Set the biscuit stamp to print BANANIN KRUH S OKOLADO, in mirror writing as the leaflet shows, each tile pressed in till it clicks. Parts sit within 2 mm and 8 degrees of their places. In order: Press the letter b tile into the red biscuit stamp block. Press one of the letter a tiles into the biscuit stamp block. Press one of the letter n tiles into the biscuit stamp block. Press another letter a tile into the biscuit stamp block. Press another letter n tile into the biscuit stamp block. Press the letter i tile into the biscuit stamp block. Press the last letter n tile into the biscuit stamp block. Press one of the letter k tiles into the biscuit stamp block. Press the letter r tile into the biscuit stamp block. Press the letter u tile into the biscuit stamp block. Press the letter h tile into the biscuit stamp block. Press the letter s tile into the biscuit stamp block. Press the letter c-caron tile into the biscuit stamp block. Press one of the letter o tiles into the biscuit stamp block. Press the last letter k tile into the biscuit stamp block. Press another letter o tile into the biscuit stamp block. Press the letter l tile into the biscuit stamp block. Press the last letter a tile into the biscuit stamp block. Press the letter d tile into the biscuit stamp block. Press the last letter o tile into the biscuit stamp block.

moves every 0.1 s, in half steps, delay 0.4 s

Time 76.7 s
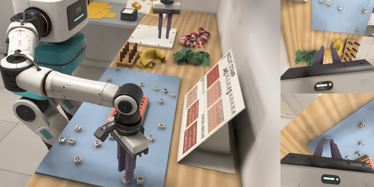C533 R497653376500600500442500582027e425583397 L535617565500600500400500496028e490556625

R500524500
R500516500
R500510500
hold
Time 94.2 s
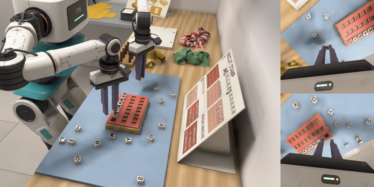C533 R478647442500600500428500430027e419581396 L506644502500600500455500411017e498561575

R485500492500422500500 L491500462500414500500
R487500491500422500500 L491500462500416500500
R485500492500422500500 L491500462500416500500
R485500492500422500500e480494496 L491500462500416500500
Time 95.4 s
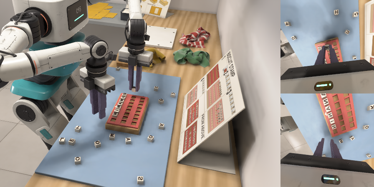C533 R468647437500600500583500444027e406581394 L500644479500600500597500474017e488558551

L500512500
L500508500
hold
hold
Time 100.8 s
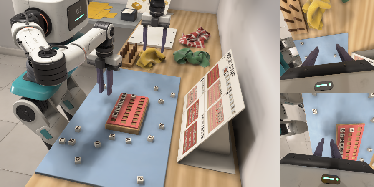C533 R471647479500600499592500462027e449582410 L524624548500600499598500479077e490547617

R507500576 L508490524
R507500576 L505494512
R507500576
R507500576
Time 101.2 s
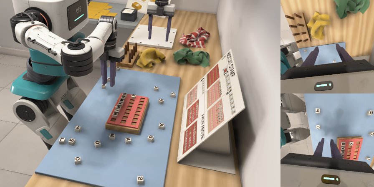C533 R472647496500600499592500462027e463581424 L529618564500600500598500479077e485548625

R506500575
R506500575
R507500576
R507500576
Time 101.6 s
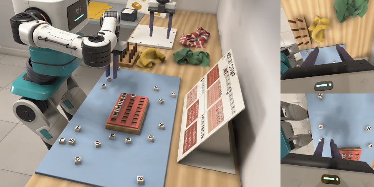C533 R474647513500600499592500462027e473582441 L530617566500600500598500479077e485547626

R507500576
R507500576
R506500575
R505500566
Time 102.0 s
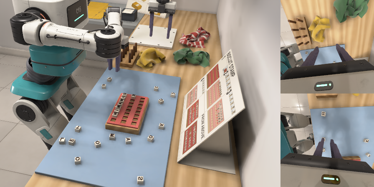C533 R475647530500600499592500462027e478582458 L530617566500600500598500479077e485547626

R506502553
R505512537
R503524521
R502528510
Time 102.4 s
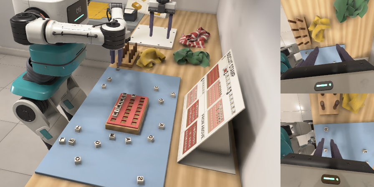C533 R477647547500600499592500462027e479581474 L530617566500600500598500479077e485547626

R500524503
R500514500
hold
hold
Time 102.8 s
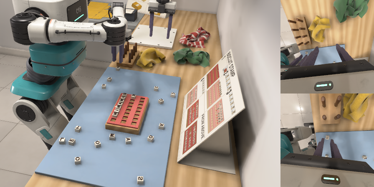C533 R478650554500600500592500462027e479583479 L530617566500600500598500479077e485547626

R503512500
R503526500
R501528501
R500524500
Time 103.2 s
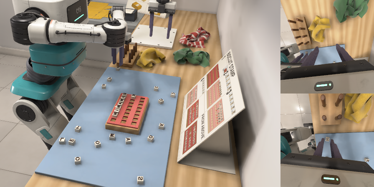C533 R478653554500600500592500462027e479584479 L530617566500600500598500479077e485547626

R500516500
R500510500
hold
hold
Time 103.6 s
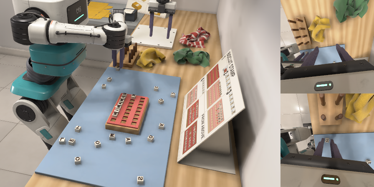C533 R478658554500600500592500462027e479587479 L530617566500600500598500479077e485547626

R500500500500500500473
hold
hold
hold
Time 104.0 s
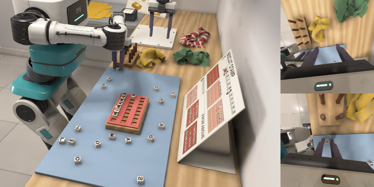C533 R478660554500600500592500462027e479588479 L530617566500600500598500479077e485547626

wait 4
R500480500
R500460500
R502450491
R506446478500498500500
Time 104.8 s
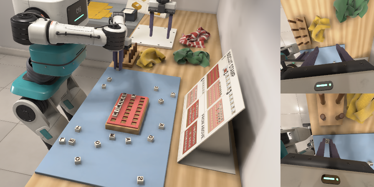C533 R478660554500600500592500462017e479588479 L530617566500600500598500479077e485547626

R510452458
R515464441499496501500
R520480424499494501500
R522494412499494501500
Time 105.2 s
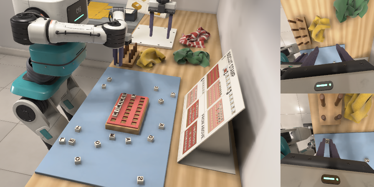C533 R478651553500600500592500462017e479582477 L530617566500600500598500479077e485547626

R523500408499494501500
R523502408499494501500
R523500408500494500500
R524500406500494500500
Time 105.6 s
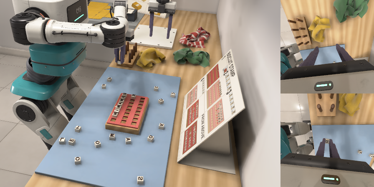C533 R482644538500600500594500465017e479580461 L530617566500600500598500479077e485548626

R524500406497494500500
R523500408497494500500
R523500408499494501500
R524500406499494501500
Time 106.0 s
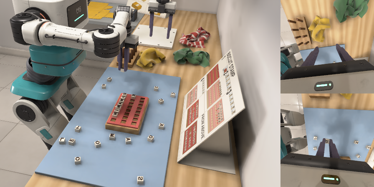C533 R487644518500600501595500470017e473581441 L530617566500600500598500479077e485547626

R524500406499494499500
R522500409499494499500
R519500421
R517500435499496501500
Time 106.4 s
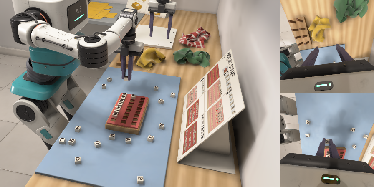C533 R493644497500600501597501475017e464581425 L530617566500600500598500479077e485547626

R511500454
R507502471
R503512487
R501520499
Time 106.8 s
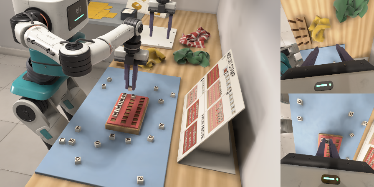C533 R498644478500600500598500478017e455581415 L530617566500600500598500479077e485547626

R499518501
R499514501
hold
hold
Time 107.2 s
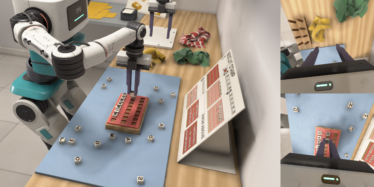C533 R499646472500600500598500479017e453582413 L530617566500600500598500479077e485547626

hold
R501508501
R501516501501498499500
R501516501
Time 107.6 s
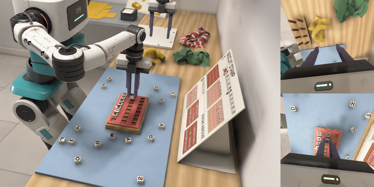C533 R499648473500600500598500479017e453583413 L530617566500600500598500479077e485547626

R500512500500500500500
R500510500
R500508500
R500504500
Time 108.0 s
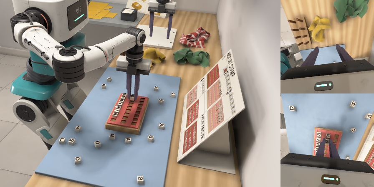C533 R499651473500600500598500480017e453584413 L530617566500600500598500479077e485547626

R500502500
hold
hold
R500508500
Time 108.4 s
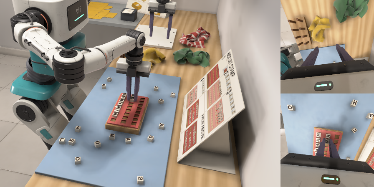C533 R499653473500600500598500480017e453585413 L530617566500600500598500479077e485547626

R500518500
R500522500
R500528500
R500528500
R500526500
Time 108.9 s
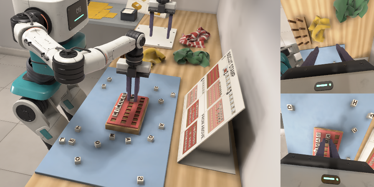C533 R499653473500600500598500480017e453586413 L530617566500600500598500479077e485547626

R500514500
R500504500500500500510
R500502500500500500500
hold
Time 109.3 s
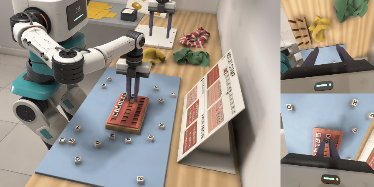C533 R499653473501600500598500480017e453586413 L529616566500600500598500479077e485547626

hold
hold
hold
R500480500
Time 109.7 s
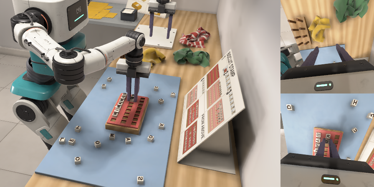C533 R499653473500600500598500480027e453586413 L530617566500600500598500479077e485548626

R501462499
R509466502500506500500
R522480506500514500500
R543492512500526500500
R565498517500540500500e541488539
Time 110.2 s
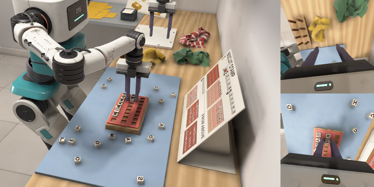C533 R499651473500600500598500480027e453584413 L530617566500600500598500479077e485547626

R581500524500552500500e549492554 Le499496499
R592498526500558500500
R585500525500554500500
R571504520499546499500
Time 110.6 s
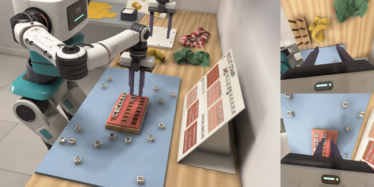C533 R506647475500600500594500465027e459582419 L530617566500600500598500479077e485548626

R550514513498532496500
R530524508500518497500
R513530503500508497500
R504526501
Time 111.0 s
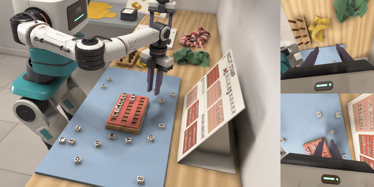C533 R525647480498600500572501430027e469582433 L530617566500600500598500479077e485547626

R501514499
hold
R500502500
hold
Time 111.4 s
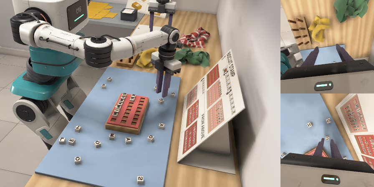C533 R530652482500600500562500422027e471584436 L530617566500600500598500479077e485547626

R499502501
R500512500
R501524499
R500528500
R500524500
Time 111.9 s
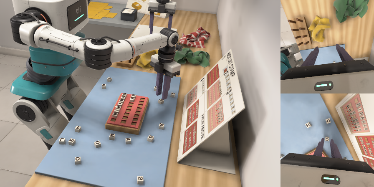C533 R531653482500600500562500422027e471585436 L530617566500600500598500479077e485547626

R500516500
R500510500
hold
hold
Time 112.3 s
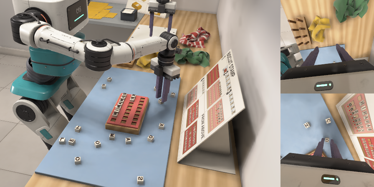C533 R531658482500600500562500422027e471587437 L530617566500600500598500479077e485547626

R501500499501500501473
hold
R500500500500500500500
hold
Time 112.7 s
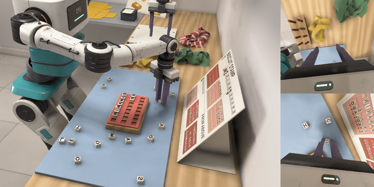C533 R531660482500600500562500422027e471588437 L530617566500600500598500479077e485547626

hold
hold
hold
hold
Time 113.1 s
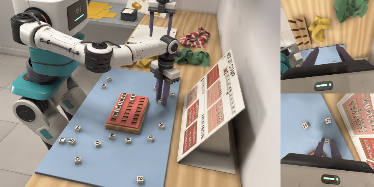C533 R531660482500600500562500422027e471588437 L530617566500600500598500479077e485547626

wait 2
R500480500
R499460499
R491450498500496500500
R483448493500490500500
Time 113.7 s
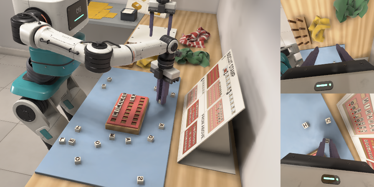C533 R531660482500600500562500422017e471588437 L530617566500600500598500479077e485547626

R468452485500480500500
R452462479500470500500
R436480473500462503500
R427494467500456503500
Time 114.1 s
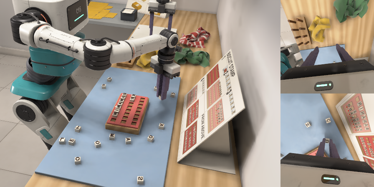C533 R529651481500600500564500423017e470583434 L530617566500600500598500479077e485547626

R424500465500454503500
R423502466500456503500
R432502471500460503500
R445502475500466503500
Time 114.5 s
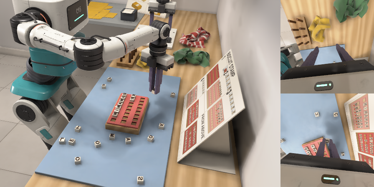C533 R518644476501600500581499442017e462581422 L530617566500600500598500479077e485547626

R462502482500476503500
R477504490499486501500
R490512496
R497520500
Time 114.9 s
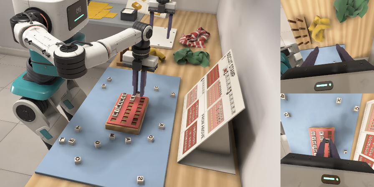C533 R502644469501600500596499471017e451582412 L530617566500600500598500479077e485547626

R500518500
R501512499
R500506500
hold
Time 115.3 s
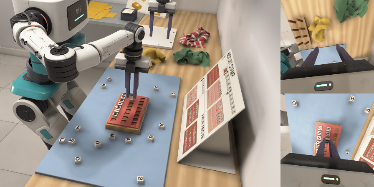C533 R498646467500600500598500479017e449583410 L530617566500600500598500479077e485547626

hold
R500510500
R500518497
R500516497
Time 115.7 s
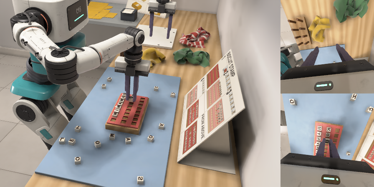C533 R498648467500600500598500479017e449583410 L530617566500600500598500479077e485547626

R500510500
R500510500
R500510500
hold
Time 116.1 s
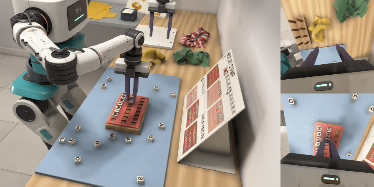C533 R498651467500600500598500479017e449585410 L530617566500600500598500479077e485547626

hold
hold
R500508500
R500518500
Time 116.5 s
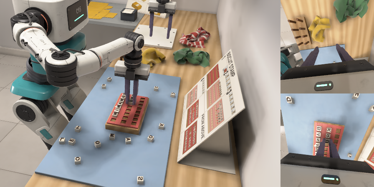C533 R498653467500600500598500479017e449585410 L530617566500600500598500479077e485547626

R500522500
R500528500
R500528500
R500526500
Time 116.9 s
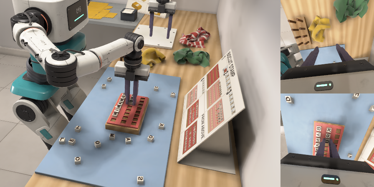C533 R498653467500600500598500479017e449586410 L530616566500600500598500479077e485547626

R500514500
R500504500501500501510
R500502500
hold
hold
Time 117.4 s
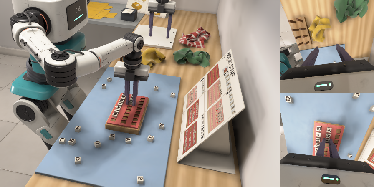C533 R498653467500600500598500480017e449586410 L530617566500600500598500479077e485547626

hold
R500500500
R500498500
hold
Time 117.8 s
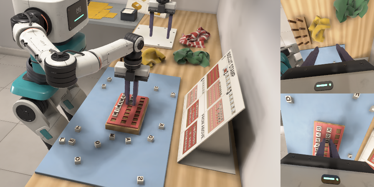C533 R498653467500600500598500480020e448586410 L530617566500600500598500479077e485547626

hold
hold
R500480500e501486501
R501464501500502500500e501474499
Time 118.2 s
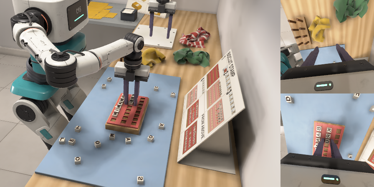C533 R498653467500600500598500480027e449586410 L530617566500600500598500479077e485547626

R505468507500508500500e506480502
R509482514500516500500e513494509
R520490526500532500500e527498521 L501498499e500504500
R526498540499546501500 Le501496501
R537500552500560500500
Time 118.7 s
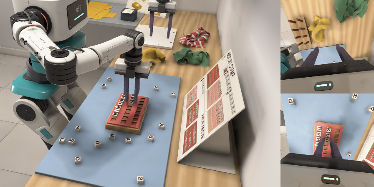C533 R498649467500600500598500478027e449583410 L530617566500600500598500479077e485547626

R542502561500570500500
R545502564500574500500
R545500564500574497500
R545500564500574497500
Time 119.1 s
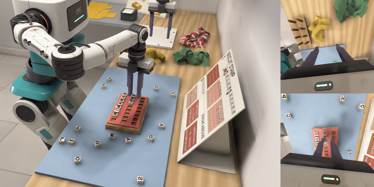C533 R503646474500600500587500451027e457581417 L530616566500600500598500479077e485547626

R546500562501576499500
R546500562501576499500
R543500563499572499500
R537500554499564499500
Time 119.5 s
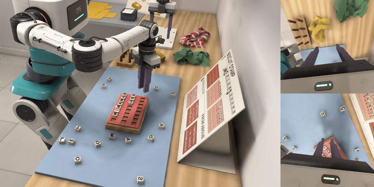C533 R513647488499600500547500412027e468582431 L530617566500600500598500479077e485547626

R531502543500552497500
R522512530501536499500
R514524518501522499500
R506528508
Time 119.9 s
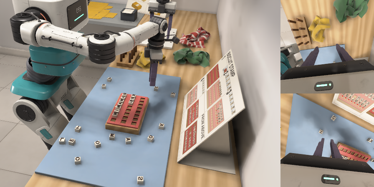C533 R523647502499600500492500400027e475582447 L530617566500600500598500479077e485547626

R503524503
R500514500500500500500
hold
hold
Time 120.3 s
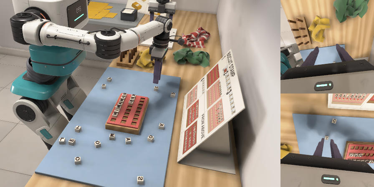C533 R527650508499600500468500405027e477584452 L530617566500600500598500479077e485547626

R501512501500496500500
R503526500500494500500
R503528500500496500500
R501522501
